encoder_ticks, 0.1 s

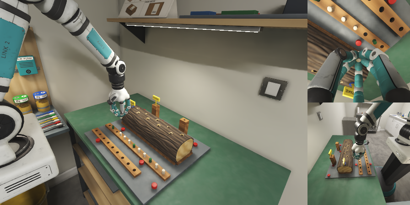R joints -15 19 117 -1 41 -56, 515 122 130, 5 0 -100, 31 95 1, 7, tips 0 -12 145, 11 -4 146, 7 9 145, -7 9 146, -11 -4 145. Torso joints 720. Base. Camera 132 -538 561, 62 66 -43, 74 -67 4
1874,2264,3385,2035,2514,1411,7,0,-12,145,11,-4,146,7,9,145,-7,9,146,-11,-4,145,720,0,0,2048

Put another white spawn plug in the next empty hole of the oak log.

1894,2258,3342,2014,2509,1407,0,0,-3,140,-3,1,137,-1,-2,137,2,-2,137,1,1,138,720,0,0,2048
